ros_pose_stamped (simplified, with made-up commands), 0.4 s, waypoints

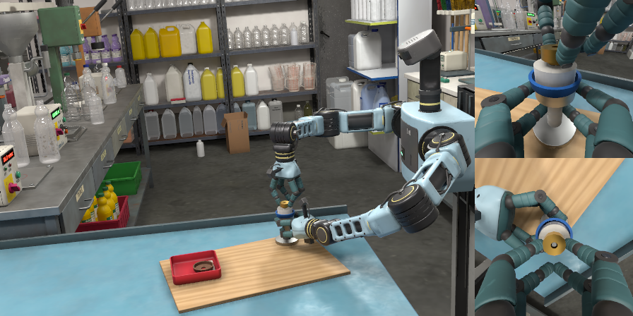R 509 43 144, 0 0 -100, 79 -61 0, 24, tips 18 -20 131, 19 21 131, -19 6 127, -19 -7 127. L 520 62 74, 53 -83 -18, -84 -54 0, 45, tips 19 32 130, 19 -29 131, -19 -15 131, -19 19 130. Base. Camera 582 1732 771, 4 -96 -27, -100 -2 -8
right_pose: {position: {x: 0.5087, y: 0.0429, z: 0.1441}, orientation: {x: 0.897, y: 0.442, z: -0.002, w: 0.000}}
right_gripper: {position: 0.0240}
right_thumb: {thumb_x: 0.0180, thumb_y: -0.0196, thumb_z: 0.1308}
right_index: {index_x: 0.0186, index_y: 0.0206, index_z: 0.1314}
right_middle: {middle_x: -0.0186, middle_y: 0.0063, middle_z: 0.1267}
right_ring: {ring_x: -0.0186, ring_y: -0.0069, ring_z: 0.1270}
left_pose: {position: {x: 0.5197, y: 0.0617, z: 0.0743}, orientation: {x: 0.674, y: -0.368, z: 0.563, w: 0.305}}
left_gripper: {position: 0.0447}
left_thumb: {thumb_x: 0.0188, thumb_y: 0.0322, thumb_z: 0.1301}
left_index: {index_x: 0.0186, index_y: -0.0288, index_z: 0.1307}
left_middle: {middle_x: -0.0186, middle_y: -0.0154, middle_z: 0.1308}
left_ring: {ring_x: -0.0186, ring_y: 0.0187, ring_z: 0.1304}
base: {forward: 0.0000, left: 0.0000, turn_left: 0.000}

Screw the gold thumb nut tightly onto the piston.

right_pose: {position: {x: 0.5018, y: 0.0598, z: 0.1438}, orientation: {x: 0.997, y: -0.072, z: -0.002, w: 0.001}}
right_gripper: {position: 0.0090}
right_thumb: {thumb_x: 0.0181, thumb_y: -0.0090, thumb_z: 0.1276}
right_index: {index_x: 0.0186, index_y: 0.0025, index_z: 0.1251}
right_middle: {middle_x: -0.0186, middle_y: 0.0032, middle_z: 0.1253}
right_ring: {ring_x: -0.0186, ring_y: -0.0037, ring_z: 0.1255}
left_pose: {position: {x: 0.5198, y: 0.0618, z: 0.0747}, orientation: {x: 0.674, y: -0.367, z: 0.563, w: 0.306}}
left_gripper: {position: 0.0301}
left_thumb: {thumb_x: 0.0188, thumb_y: 0.0077, thumb_z: 0.1233}
left_index: {index_x: 0.0186, index_y: 0.0095, index_z: 0.1138}
left_middle: {middle_x: -0.0186, middle_y: 0.0194, middle_z: 0.1089}
left_ring: {ring_x: -0.0186, ring_y: -0.0169, ring_z: 0.1105}
base: {forward: -0.0001, left: 0.0000, turn_left: 0.000}
